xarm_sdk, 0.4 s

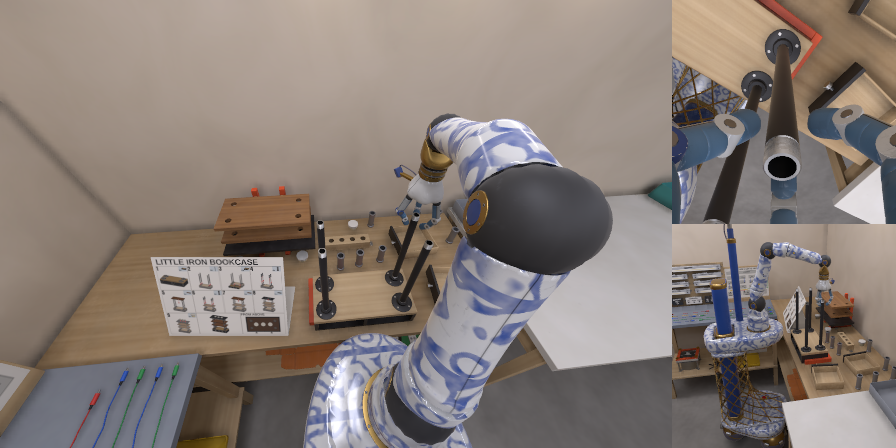R 453 -128 1157, 0 0 -100, 6 -100 0, 35, tips 0 -25 146, 22 13 146, -22 13 147. Base. Head -6 46. Camera 21 143 1608, 69 -7 -72, -10 -100 0
arm.set_servo_cartesian([453.0, -128.4, 1157.1, 179.8, -0.1, 3.7])
arm.set_gripper_position(210)
arm.move_thumb(0.0, -25.4, 146.0)
arm.move_index(22.4, 12.8, 146.2)
arm.move_middle(-22.2, 12.6, 146.6)
base.move(0.0, 0.0, 0.0)
head.move(-5.7, 45.7)

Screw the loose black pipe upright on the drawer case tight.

arm.set_servo_cartesian([453.0, -128.0, 1156.8, 180.1, 0.0, 52.0])
arm.move_thumb(0.0, -25.2, 146.2)
arm.move_index(22.3, 12.6, 146.2)
arm.move_middle(-22.7, 13.3, 146.3)
base.move(0.2, 0.0, 0.0)
